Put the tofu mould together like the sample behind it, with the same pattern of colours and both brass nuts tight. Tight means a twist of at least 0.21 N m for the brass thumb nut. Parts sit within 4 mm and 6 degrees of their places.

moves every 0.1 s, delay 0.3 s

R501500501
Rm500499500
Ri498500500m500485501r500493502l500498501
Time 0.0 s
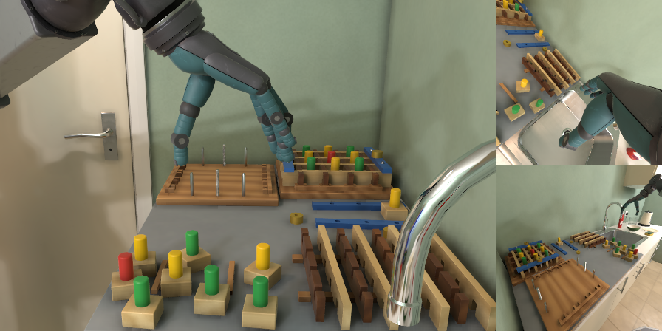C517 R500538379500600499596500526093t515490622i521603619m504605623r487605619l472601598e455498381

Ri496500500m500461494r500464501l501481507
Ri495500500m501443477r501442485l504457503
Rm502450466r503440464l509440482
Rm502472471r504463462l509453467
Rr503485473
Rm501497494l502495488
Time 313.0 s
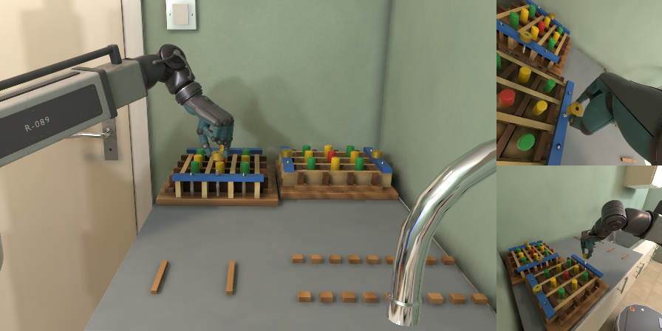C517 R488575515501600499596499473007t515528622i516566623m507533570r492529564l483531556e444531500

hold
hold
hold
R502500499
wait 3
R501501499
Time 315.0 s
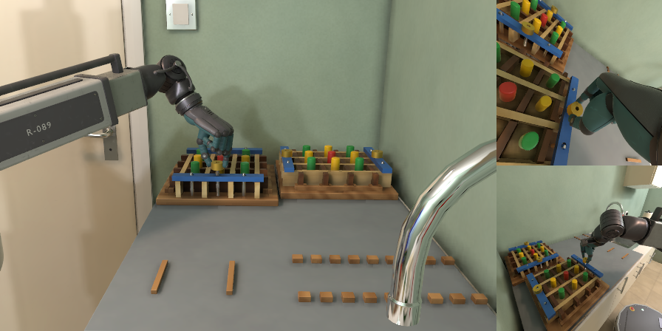C517 R488581515500600499596499473007t515528622i516566623m507533570r492529564l483531556e444536500

hold
hold
hold
hold
hold
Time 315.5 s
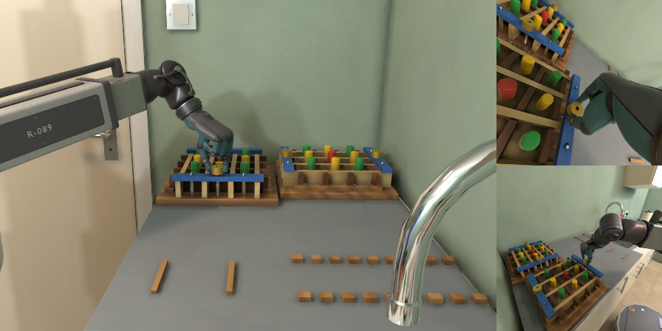C517 R488584515500600499596499473007t516528622i516566623m507533570r492529564l483531556e444538500

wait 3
R502499500t501509498i501492499r500500499
R501499498t500501500i500499500r500500499l500500501
R500500491t500499500i500501500r499500500l499500500
R500500484r499500500l501500500
R508500483t499500499i500501500r500501500l501500500
R515500489t500498500i500503500m500500503r500500502l501500502
R511501505t500495500i500505500m500502505r500500505l500500504
R504500518m500502505
R506500524m500501503
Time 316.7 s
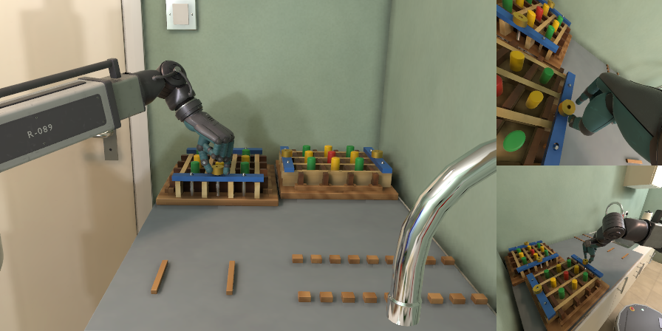C517 R489584510500600499596500473010t515526622i516567623m507533570r492529565l483531556e444538496

R510501523t508501500m500500502r500501502l500500502
R494501519t509507499r500501502l500500502
R473500512t506509499m500500502l500500502
R475500496501500499500t500503500m500501503r500501503l500501505
R492500481t498501500i499500500m500501503r500501504l500501506
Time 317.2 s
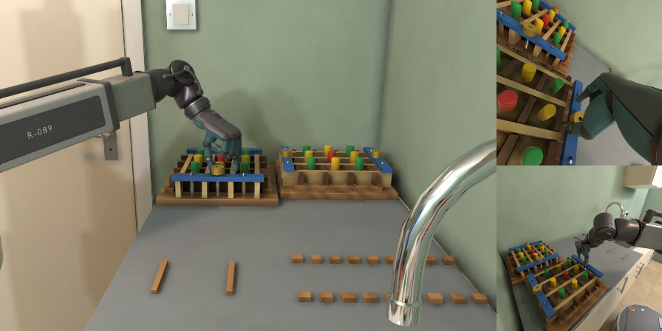C517 R492584519500600498596500473021t515518622i516572623m507535576r492529570l483531561e449538503

R496500475m500501506l500500502
R492500476500501501500i498495500r500500502l500501502
R509500481t499500500i499492500m500500504r500500501l500501502
R530500487i500492499l500500503
R527500502i500498500m500500502r500500501l500500502
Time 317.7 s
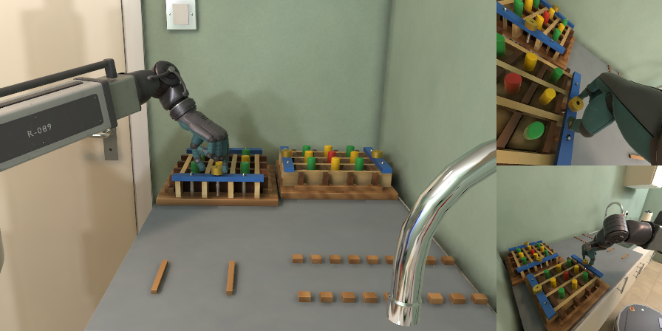C517 R484584514501600499596499473019t516523622i515579623m507535582r492531575l482531566e441538499

R510500516i500501500l500500502
R506500523i500502500r500500501
R510500523t508503500m499501501l500500502
R494501519t509508500i500501500
R473501512t507510499
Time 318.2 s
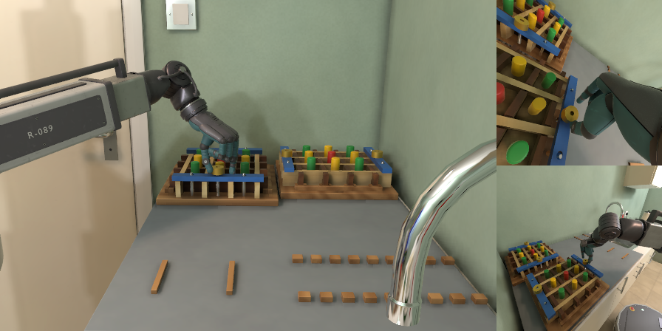C517 R490584514500600499596499473021t508518622i515571623m507535586r492531577l482532569e447538498

R475500496t501504500
R492499482t499500500
R496500475
R492500476t498499500
R508500480i499492499
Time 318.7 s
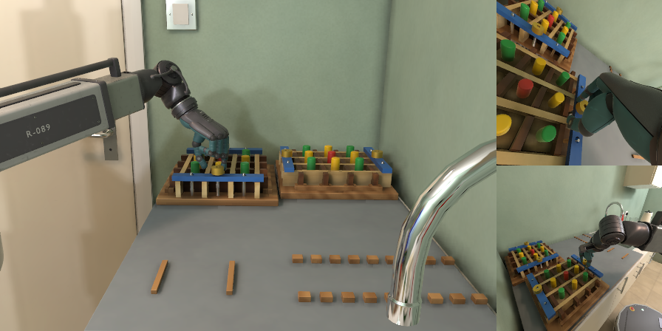C517 R485584520501600499596499473016t518524622i516573623m506536586r492531578l482532570e442538504

R529500487i500492499
R527500502i500498500l500501501
R511500516i500502500
R507500523t503501500
R510500523t508503500i500501500
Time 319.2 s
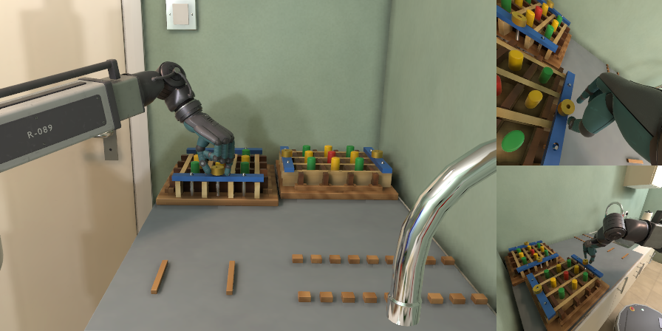C517 R488584510501600499596499473016t515523622i515571623m506536586r492531578l482532570e444538495

R493501519t510508499
R473501512t507511498
R475500496t501503499
R492499482t498500500
R496500475
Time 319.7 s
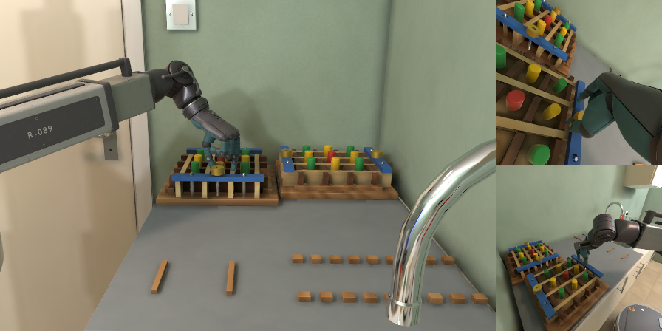C517 R489584520500600499596499472018t516522622i515572623m506537587r492531578l482532570e447538504

R492500475
R508500480i499492500
R529500487i500492500
R527500503i500498500
R511500517i500501500
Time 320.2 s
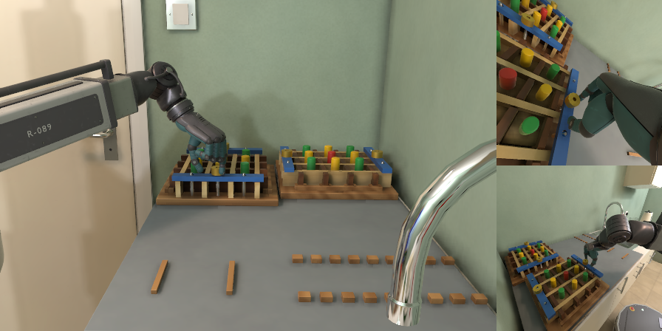C517 R483584512501600499596499473018t515523621i515575623m506536586r492531578l482532570e440538497

R507500523i500502500
R510500522t508503501
R494501518t510508500
R473501512t507510499
R475500497t501504500
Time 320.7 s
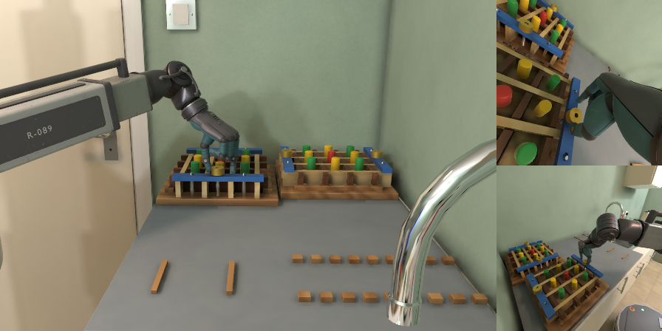C517 R491584516500600499596499473025t509515622i515572623m506536586r492531578l482532570e447538500

R492499482t498500500
R496500475
R491500475
R508500480i499493499
R529499487i500493499
